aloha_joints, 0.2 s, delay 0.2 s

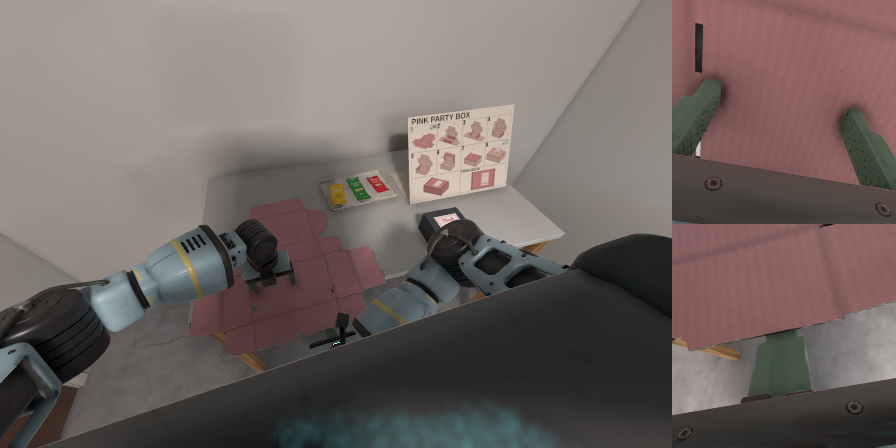R joints 71 16 -126 115 2 -95 125, 315 -67 774, 70 -1 -72, -1 -100 0, 0. L joints 76 14 -91 75 66 -76 63, 474 48 795, 1 0 -100, -2 -100 0, 90. Torso joints 494. Base. Head -17 49. Camera 118 -23 1415, 63 -19 -75, -30 -96 0
[1.331, 0.239, -1.583, 1.303, 1.144, -1.332, 1.096, 0.82, 1.243, 0.280, -2.197, 2.015, 0.040, -1.659, 2.183, 0.00, 0.494, 0.000, 0.000, 0.000, -0.300, 0.851]

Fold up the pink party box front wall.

[1.318, 0.235, -1.592, 1.284, 1.134, -1.312, 1.088, 0.82, 1.377, 0.340, -2.089, 2.133, 0.166, -1.666, 2.089, 0.00, 0.493, 0.000, 0.000, 0.000, -0.298, 0.850]
